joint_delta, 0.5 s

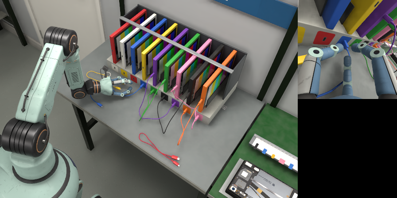R joints -25 58 113 -118 82 -100, 537 37 62, 79 -58 -17, -57 -81 12, 22, tips 0 -18 146, 16 9 147, -18 11 146. Torso joints 281. Base. Camera -179 -655 1205, 48 38 -79, 61 -79 -1

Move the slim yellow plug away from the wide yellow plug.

R493493504508500497493t500504500i495497500m504497500 B500500500
